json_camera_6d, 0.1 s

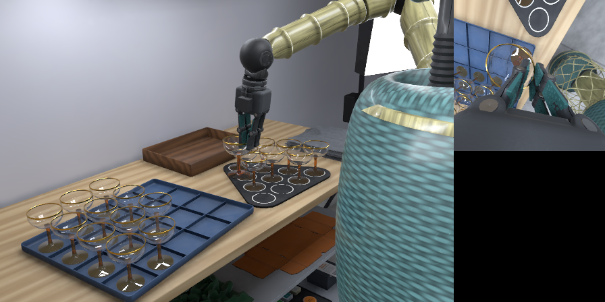R 60 -28 1248, -6 92 40, 82 28 -51, 12. Camera 631, -3 -94 -34
{"arm": {"position": [0.060, -0.028, 1.248], "rotation": [0.574, -0.293, 0.765, 0.817, 0.277, -0.507], "gripper": 0.012}}

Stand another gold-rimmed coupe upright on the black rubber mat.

{"arm": {"position": [0.096, -0.051, 1.284], "rotation": [0.575, -0.300, 0.762, 0.816, 0.275, -0.508], "gripper": 0.000}}
